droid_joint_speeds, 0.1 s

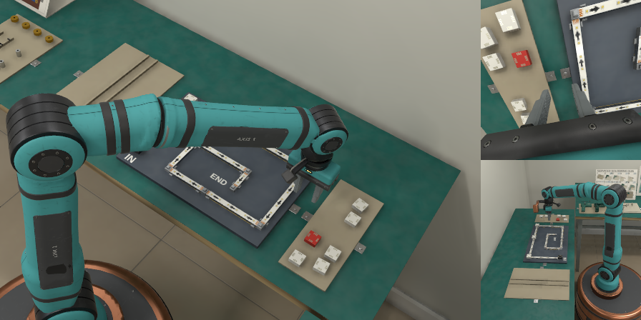R joints 51 2 107 0 71 -37, 445 -465 67, 1 0 -100, 23 97 0, 39. Camera -392 -541 1179, 60 18 -78, 36 -93 7

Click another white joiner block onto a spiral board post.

[0.39, -0.14, 0.21, 0.00, -0.06, -0.39, 0.64]
